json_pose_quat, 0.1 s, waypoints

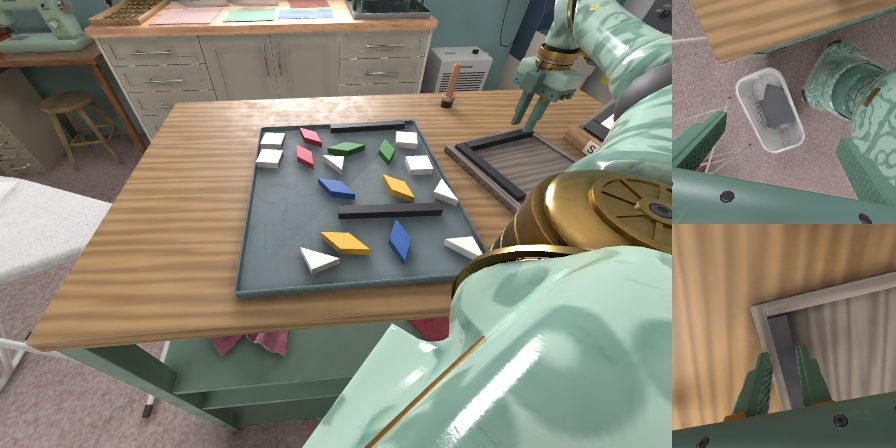R 204 -799 983, -1 0 -100, -87 49 1, 25. L 385 76 1161, 1 -1 -100, -97 -26 0, 110. Base. Head -50 48. Camera 142 -61 1310, 43 -51 -74, -77 -64 0
{"right": {"position": [0.204, -0.799, 0.983], "rotation": [0.006, 0.504, -0.864, -0.001], "gripper": 0.025}, "left": {"position": [0.385, 0.076, 1.161], "rotation": [0.001, 0.792, -0.610, 0.005], "gripper": 0.110}, "base": [0.000, 0.000, 0.000], "head": [-0.873, 0.837]}

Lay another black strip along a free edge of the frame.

{"right": {"position": [0.257, -0.768, 1.003], "rotation": [0.006, 0.504, -0.864, -0.002], "gripper": 0.034}, "left": {"rotation": [0.000, 0.794, -0.607, 0.001]}, "head": [-0.864, 0.838]}
